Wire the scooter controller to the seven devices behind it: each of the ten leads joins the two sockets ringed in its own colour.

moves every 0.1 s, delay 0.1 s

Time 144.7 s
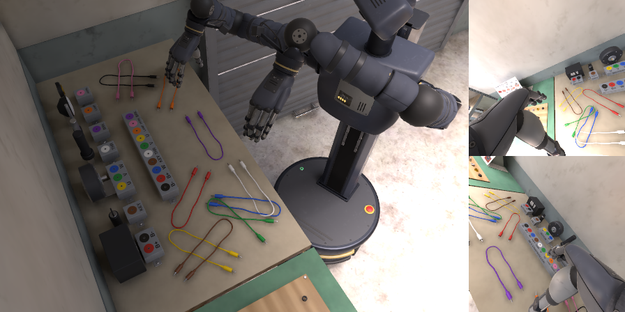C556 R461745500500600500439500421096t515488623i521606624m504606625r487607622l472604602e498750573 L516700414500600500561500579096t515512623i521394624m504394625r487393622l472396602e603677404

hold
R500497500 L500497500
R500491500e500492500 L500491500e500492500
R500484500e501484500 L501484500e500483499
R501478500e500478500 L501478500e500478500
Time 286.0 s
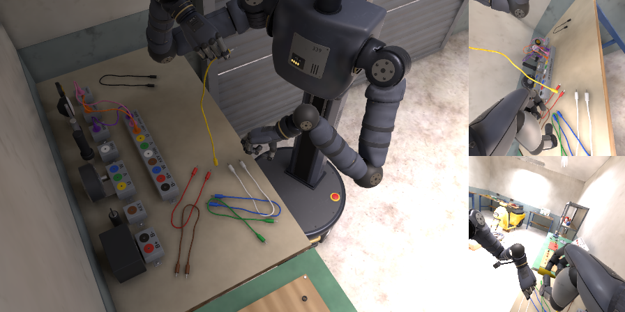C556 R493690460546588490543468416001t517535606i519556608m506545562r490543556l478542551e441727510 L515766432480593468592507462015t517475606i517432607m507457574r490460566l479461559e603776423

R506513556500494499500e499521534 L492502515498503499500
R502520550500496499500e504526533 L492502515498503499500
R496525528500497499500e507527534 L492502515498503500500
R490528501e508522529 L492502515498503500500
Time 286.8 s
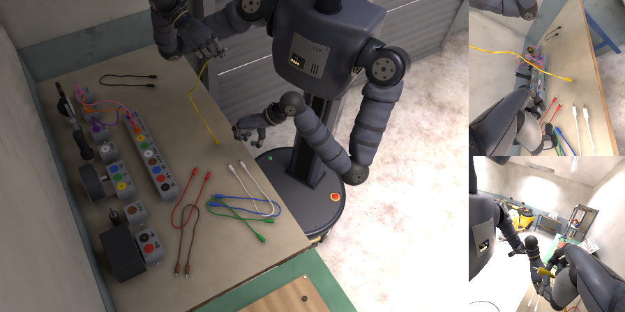C556 R487708476548587493550466420001t518535606i519556608m506545562r490543556l478542551e444745532 L508768445479591464589502455015t517475606i517432607m507457574r490460566l479461559e592776425

R479515472t502513493i503488492e501501496 L493502515e490489488
R479513472t502515492i503486491e497495501 L493502514499502500500e489489488
R479512473t502516491i503485490e498496495 L494502512499502500500e490492493
R480511474 L495501510499502500500
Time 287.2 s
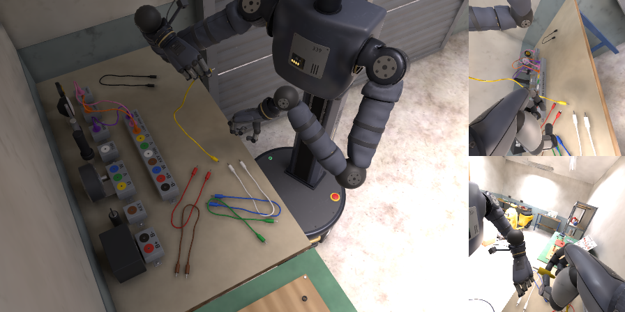C556 R477715462548587493550466420001t518535606i519556608m506545562r490543556l478542551e445746529 L504769452478590463587501451015t517475606i517432607m507457574r490460566l479461559e587770418

R484509478t502514493i503487492 L496501506
R489506484t502515492i503486491 L498501504
R494503492t502514493i503487492 L499500503
Rt501509496i502491495
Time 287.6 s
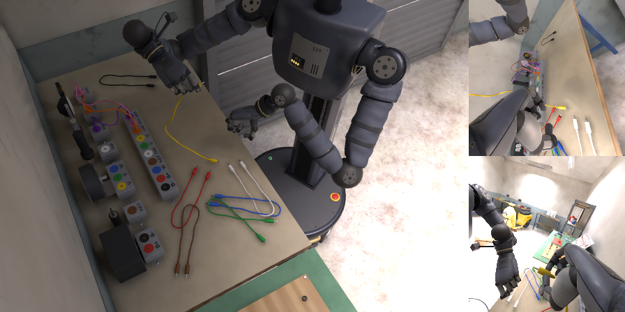C556 R471718454548587493550466420001t518535606i519556608m506545562r490543556l478542551e445745525 L503770454478590462587500451015t517475606i517432607m507457574r490460566l479461559e585770419

Rt500507497i501493496
hold
hold
hold
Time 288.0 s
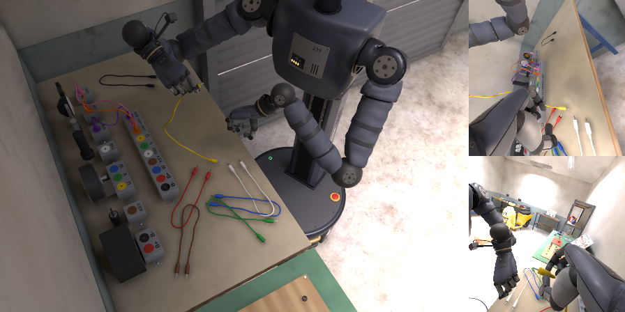C556 R471718455548587493550466420001t518534606i519556608m506545562r490543556l478542551e445745525 L502770454478590462587500450015t517475606i517432607m507457574r490460566l479461559e585770419

hold
hold
L492503499500506499500
L483507498501513499500
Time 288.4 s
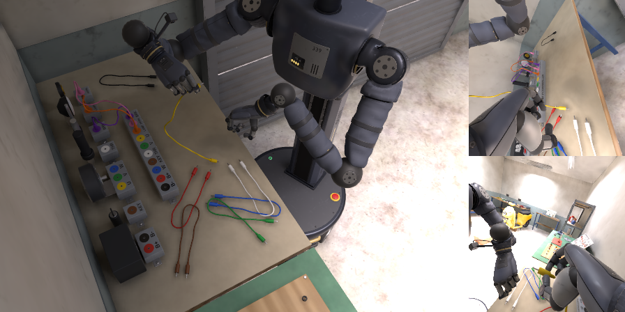C556 R471718455548587493550466420001t518534606i519556608m506545562r490543556l478542551e445745525 L501770454477590463585500447015t517475606i517432607m507457574r490460566l479461559e584770419

R500500499 L476510497502519499500
L474513497502524499500
L475516497502527499500
L477519497502527498500
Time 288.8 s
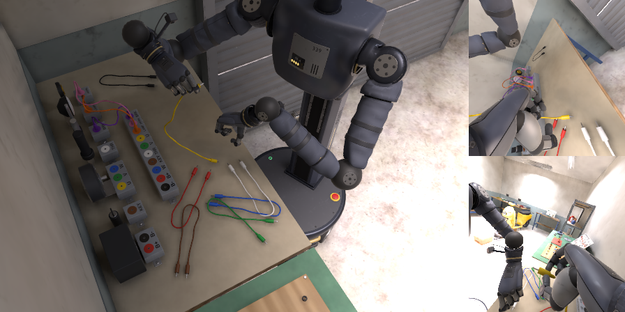C556 R471718454548587493550466420001t518534606i519556608m506545562r490543556l478542551e445745525 L490776453469592475562500421015t517475606i517432607m507457574r490460566l479461559e582765414

L479527496501524499500
L482534496501519499500
L486534496501511499500
L490531496
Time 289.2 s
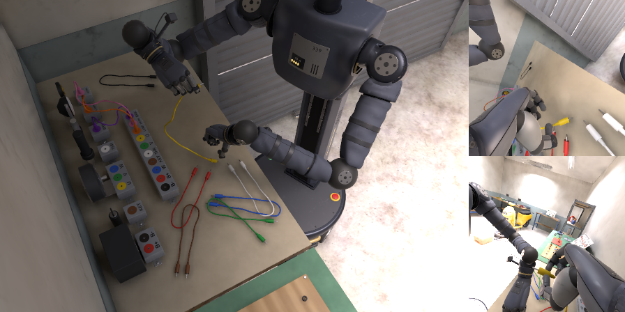C556 R471718454548587493550466420001t518534606i519556608m506545562r490543556l478542551e445745525 L482788452465593485539500408015t517475606i517432607m507457574r490460566l479461559e578763413

L492527497
L494523497
L496517498
L497511499
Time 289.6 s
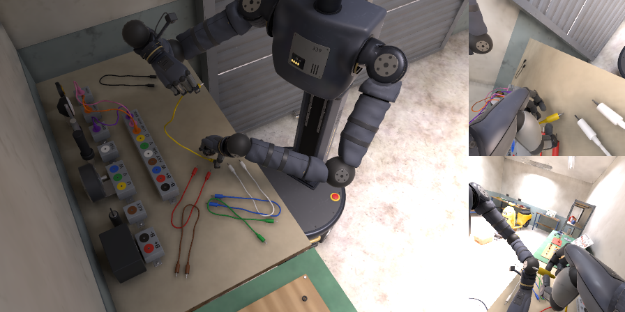C556 R471718454548587493550466420001t518534606i519556608m506545562r490543556l478542551e445745525 L479800450465593486537500407015t517475606i517432607m507457574r490460566l479461559e577765417

L498505500
hold
hold
hold
Lt500495500i500504500
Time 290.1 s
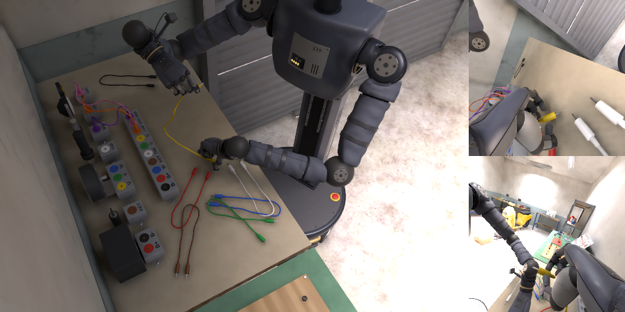C556 R471718454548587493550466420001t518534606i519556608m506545562r490543556l478542551e445745525 L478802450465593486537500407015t517475606i517432607m507457574r490460566l479461559e577766417

hold
Li500504500
Li500504500
Lt500499500i500504500
